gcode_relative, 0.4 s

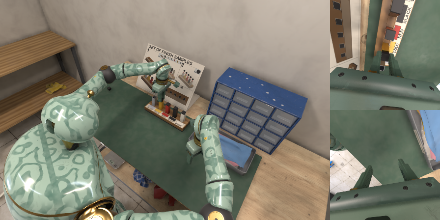R 505 -162 162, -1 0 -100, 100 0 -1, 66. L 589 260 123, 1 0 -100, -93 -36 -1, 20. Base. Camera 137 -433 884, 40 57 -72, 85 -53 5

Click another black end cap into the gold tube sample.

T2 G91 G1 X-0.2 Y-0.2 Z-3.5 A0.0 B0.0 C0.0 S11.4
